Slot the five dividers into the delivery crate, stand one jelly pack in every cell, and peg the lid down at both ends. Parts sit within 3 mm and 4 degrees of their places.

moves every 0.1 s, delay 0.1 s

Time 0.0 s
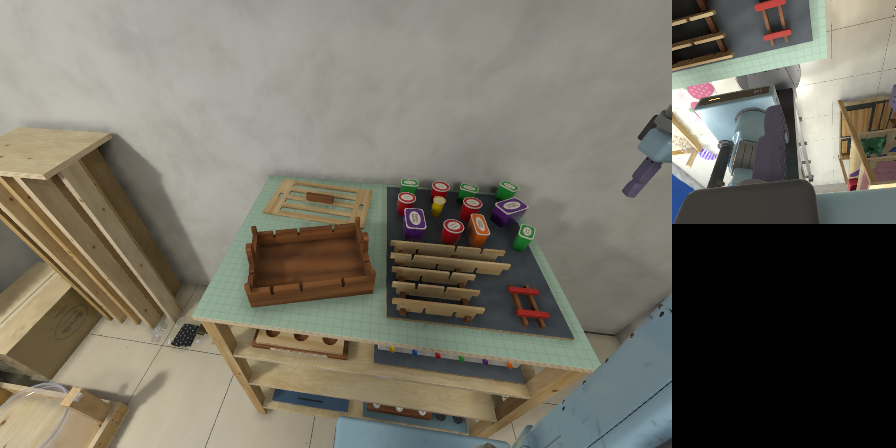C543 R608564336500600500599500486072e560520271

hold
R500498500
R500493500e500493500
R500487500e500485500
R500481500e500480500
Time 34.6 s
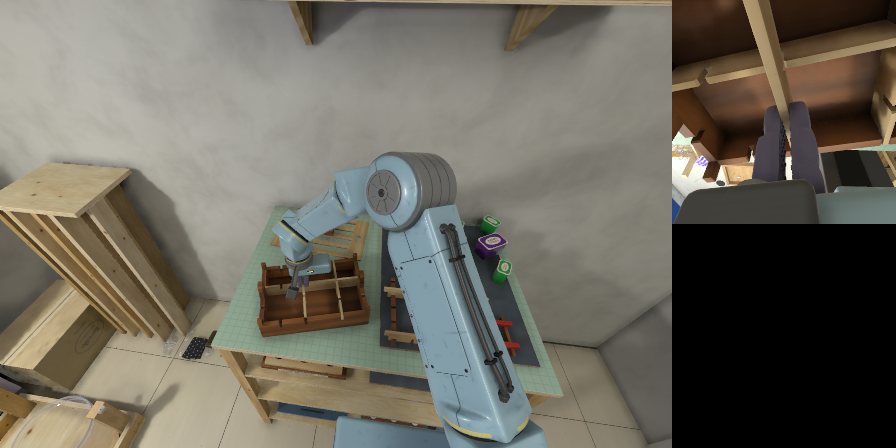C543 R473662365501600500599499513005e519555327

R500516500
R500516500
R501517498
R501513497
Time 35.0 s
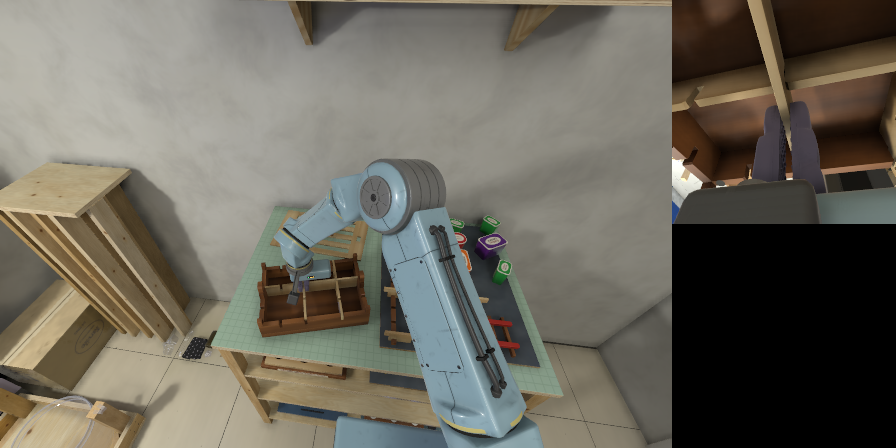C543 R473668366500600501599500513005e518559330

hold
hold
hold
R500501499499500500514
hold
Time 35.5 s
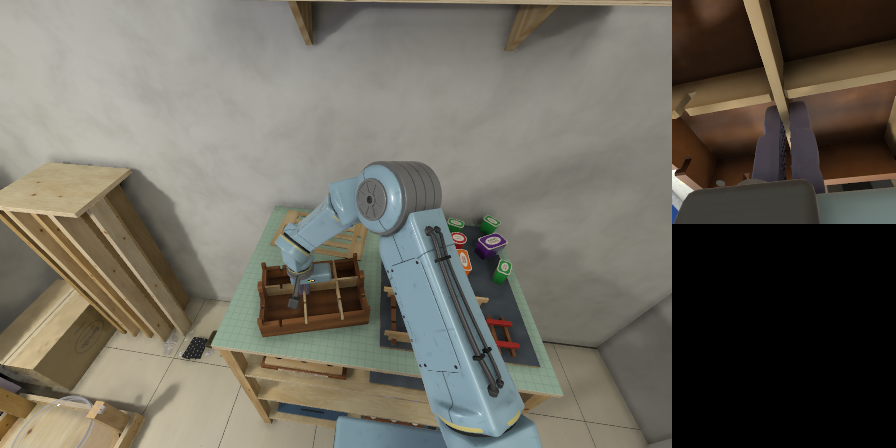C543 R473670365500600501599500513005e517560330

hold
hold
R500499500
R499498500
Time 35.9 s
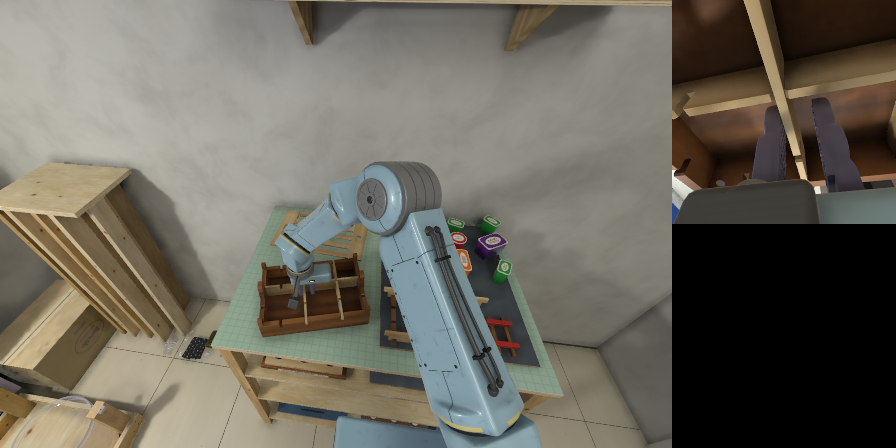C543 R473670365500600501599500513020e517561330

R499489500
R499476500
R501463500
R503453501500499500500
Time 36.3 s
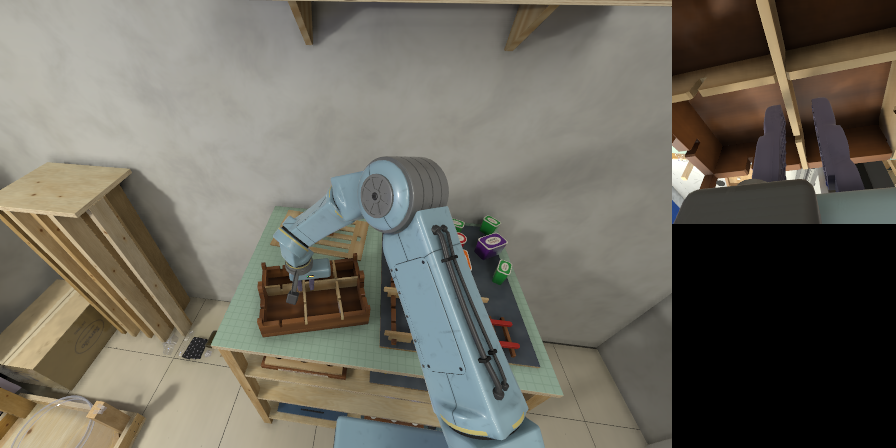C543 R473663365500600501599500513020e518558329

R515455502500495500500
R533467502500488500500
R547483503499483500500
R551495504499481500500
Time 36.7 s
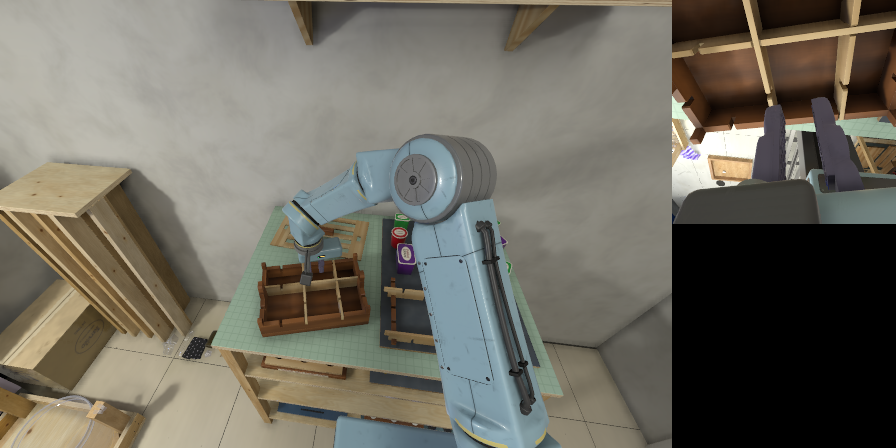C543 R482647365500600501597500525020e527547322

R551503504500480500500
R551506503500481500500e537497500
R552508503500481500500e538500500
R552509503500481500500e536501499
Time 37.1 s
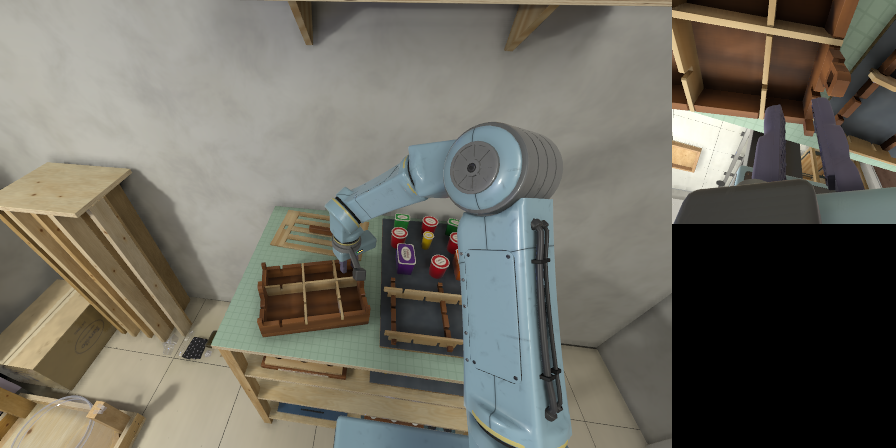C543 R505648367500600500586500552020e543544321

R551509503500481500500e536501499
R552508503500481500500
R552509503500481500500
R551509503500481500500
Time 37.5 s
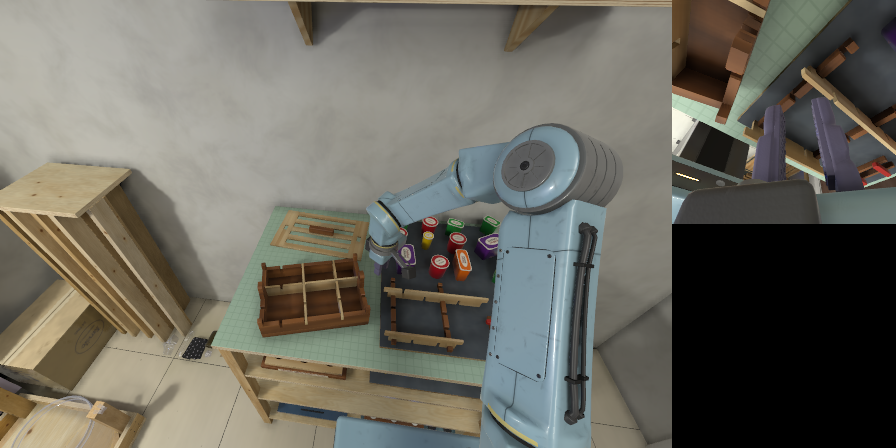C543 R527652368500600500567500574020e559545320

R551508503500480500500
R551508503500481500500
R552509503500481500500
R552509503500481500500
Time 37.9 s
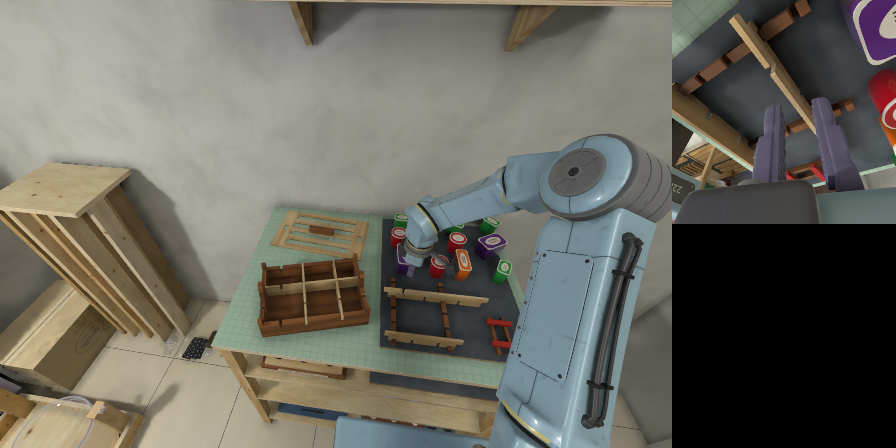C543 R550656369500600500543500590020e574547318

R548508503501482500500
R542507503501484500500
R532505502500488500500
R520503501500493499500
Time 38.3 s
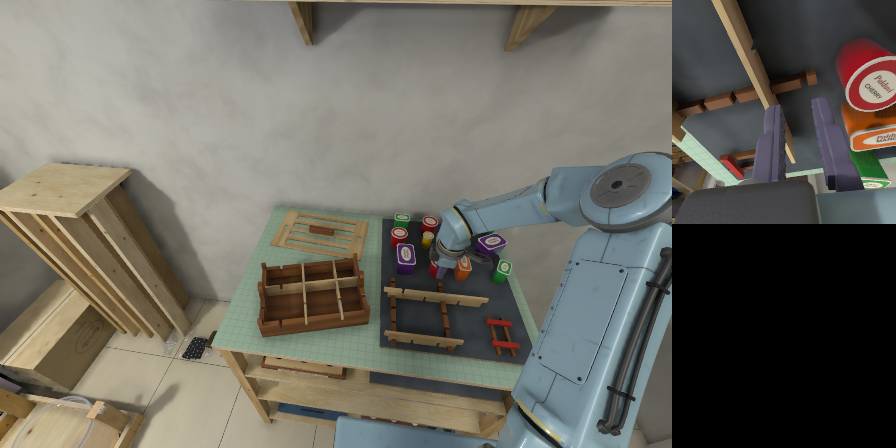C543 R569659370500600500519500598020e588552315

R510501501500496499500
hold
R501501500
hold
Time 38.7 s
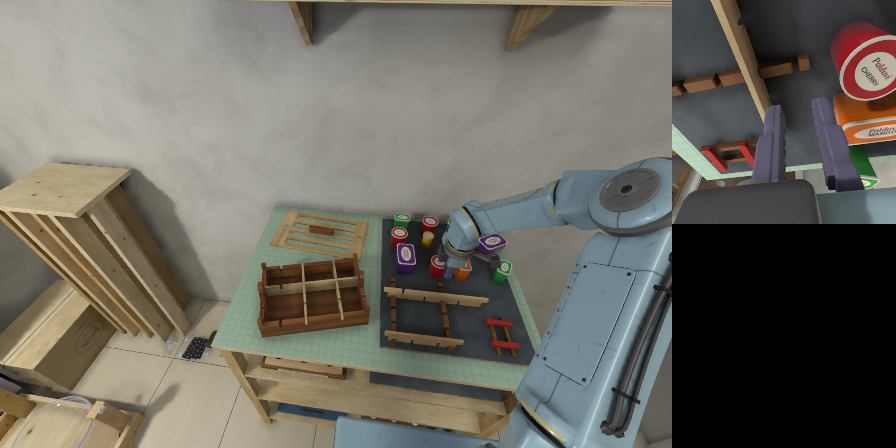C543 R573660371500600500513500599020e591553315

hold
R493505492e501501499
R487511484e498499500
R483516480
R483518480
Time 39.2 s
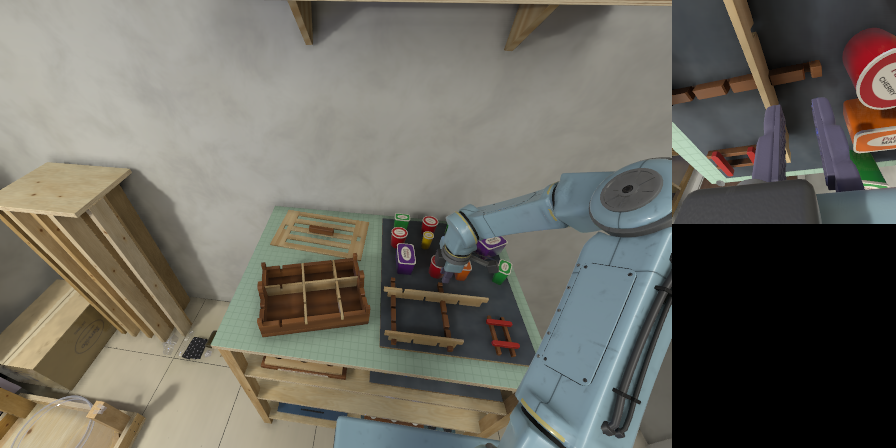C543 R570662367500600500514500599020e591553315

R488519487500501500500
R495519496
R499516502
R501511504
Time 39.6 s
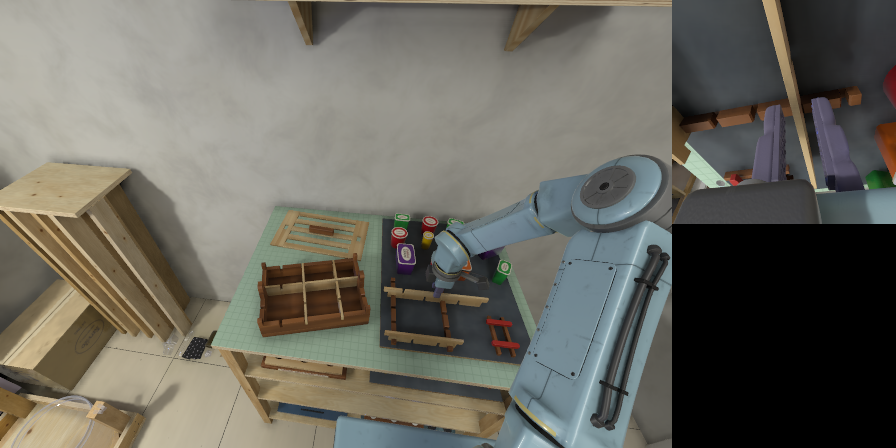C543 R565670362501600500514500599020e587555318

R501505502
R500502501
hold
hold
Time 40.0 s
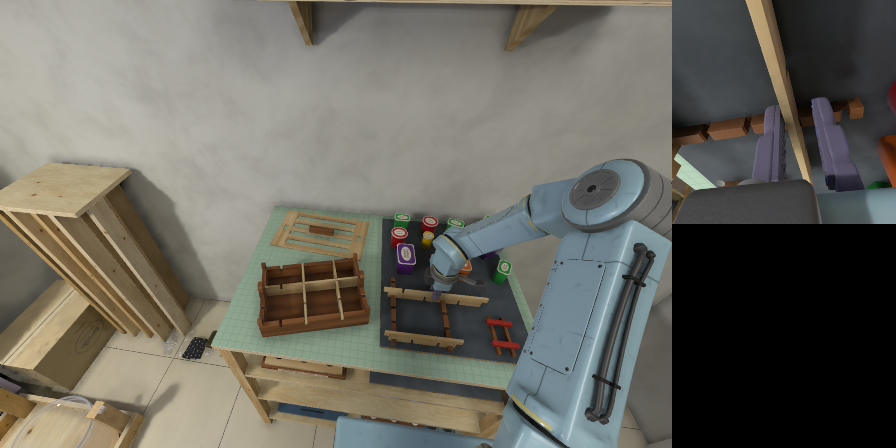C543 R566673363500600500514500599020e587557320

R501500500500500500480
hold
R500500500
hold
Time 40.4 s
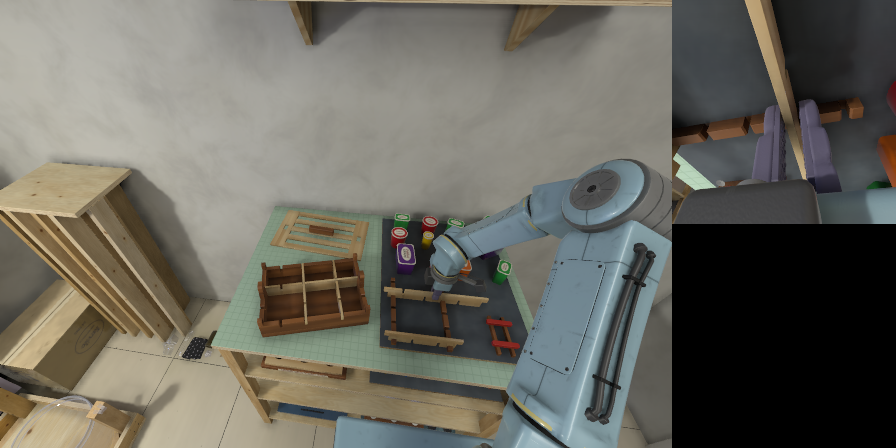C543 R566673363500600500514500599006e588557320

hold
hold
R500498499500500500500
R500486499
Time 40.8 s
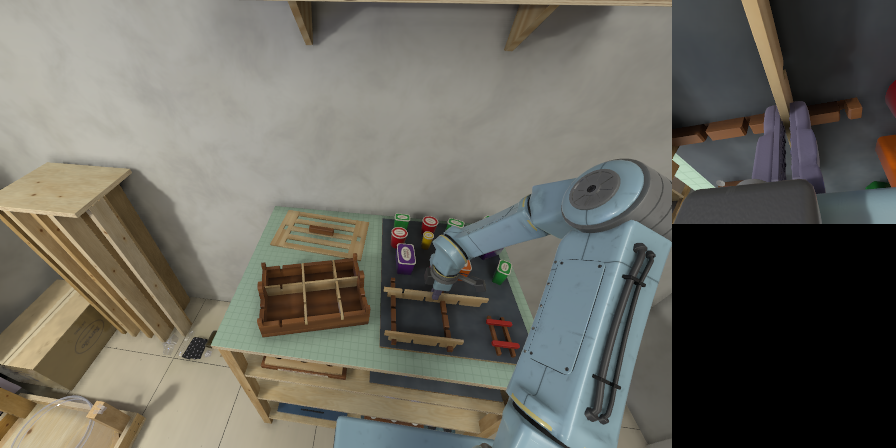C543 R566673363501600500514500599005e587557320

R500472500
R500458500
R498451500
R489452499500499500500
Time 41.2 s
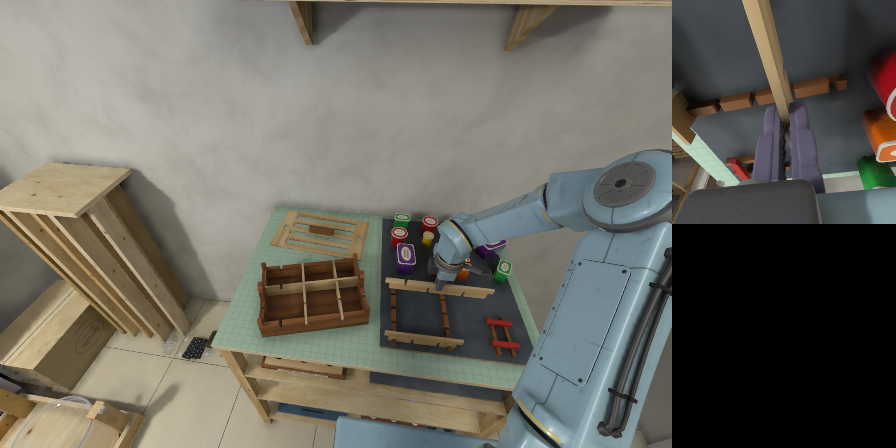C543 R566659363501600500514500599005e587550314

R476458498500498500500
R461473497500496500500
R451487496499495500500e479494504
R447499496499495500500
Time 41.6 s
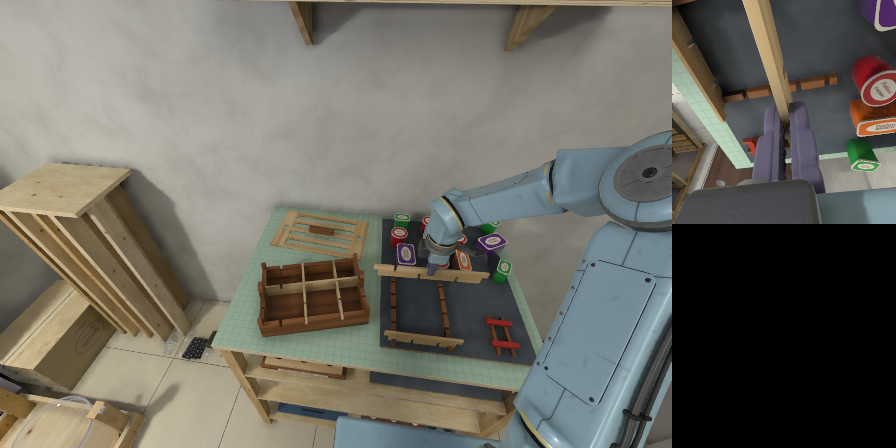C543 R553644362501600500510500599005e581540306

R446504495500495501500
R446508495500495501500
R447510495500495500500
R448511495500496500500
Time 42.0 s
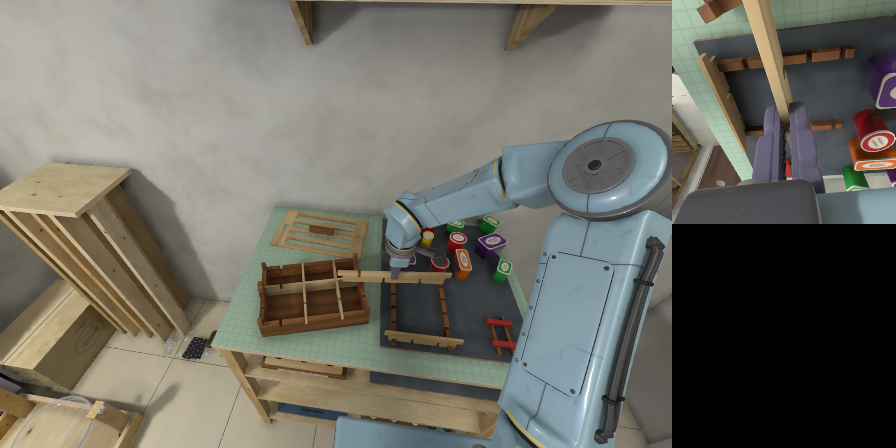C543 R530646360500600500503500600005e570541313

R447511494500495500500
R448511495500495500500
R447511495500495500500e469513519
R447510495500495501500
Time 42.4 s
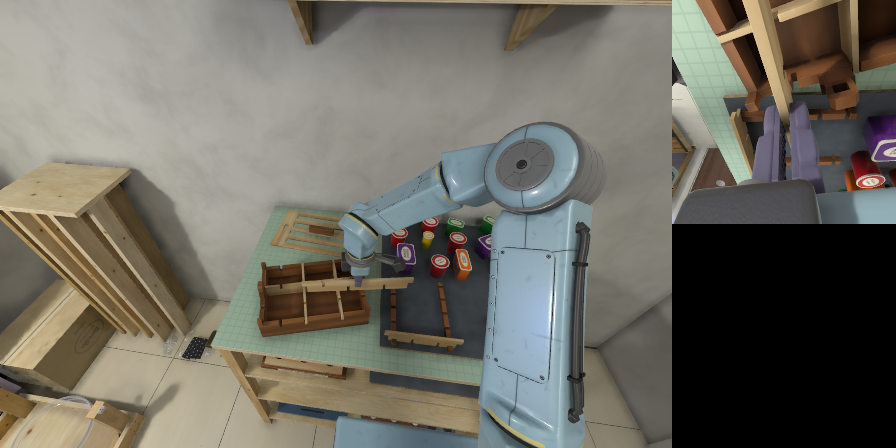C543 R507651358501600500495500600005e556545321

R449510495500495501500
R454509495500496500500
R463508496500497500500
R475505498
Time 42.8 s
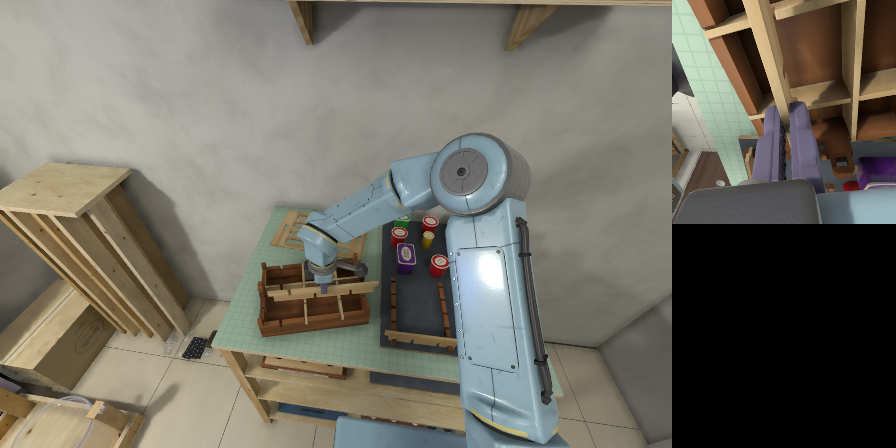C543 R486655356500600500489501599005e542551327

R486503499500499500500
R494501499
hold
hold
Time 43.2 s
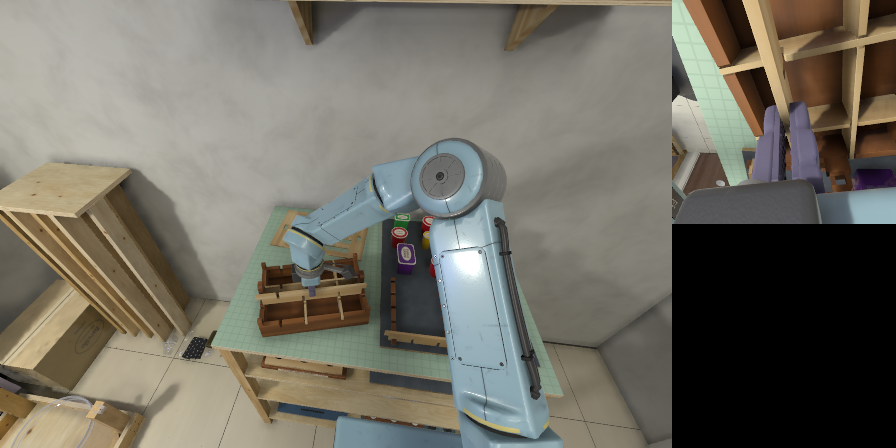C543 R480657355500600500487500599005e536553329

hold
R501506500501500500500
R502512500
R502515500
R501516500
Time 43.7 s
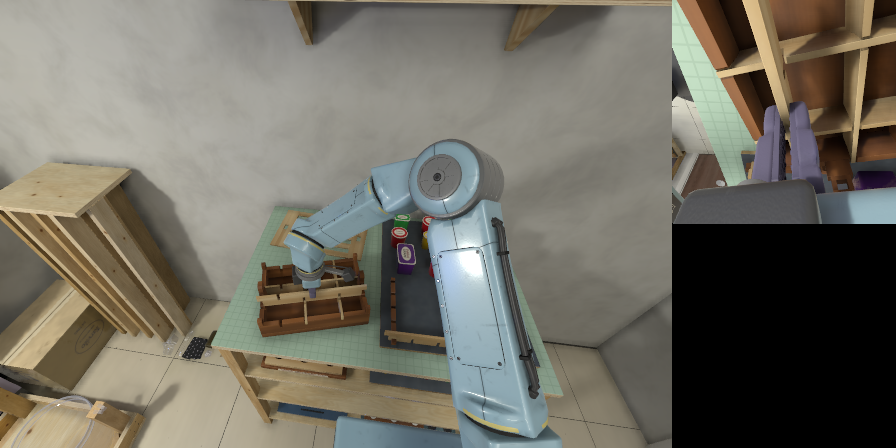C543 R481659355500600500487500599005e535554330

R500517500
R500517500
R500516500
R501516500
